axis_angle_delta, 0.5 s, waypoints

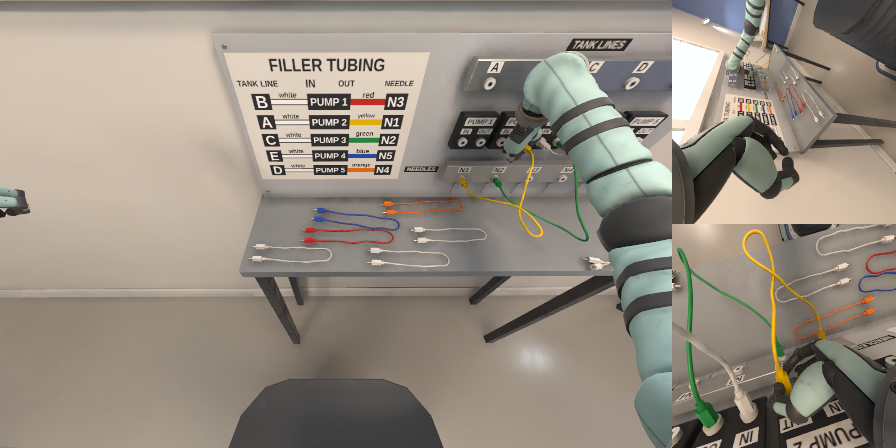R 643 -476 1075, 45 -75 -48, -8 50 -86, 2, tips 15 28 90, 17 48 91, 5 37 53. L 343 441 1157, 45 12 -88, -26 97 0, 0, tips 15 -30 90, 16 -48 92, 6 -37 62. Base. Head 0 43. Camera 132 0 1379, 65 0 -76, 0 -100 0

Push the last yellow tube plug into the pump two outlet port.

right position: 0.8 0.0 0.0; rotation: 0.92 0.25 -0.29 0.1; gripper: 0.0; thumb: 0.1 1.8 -1.0; index: 0.2 -1.8 -1.2; middle: 0.0 0.0 0.0
left position: 0.0 0.0 0.0; thumb: 0.0 0.0 -0.1; index: 0.0 0.0 0.0; middle: 0.0 0.0 0.0
base: 0.0 0.1 0.0
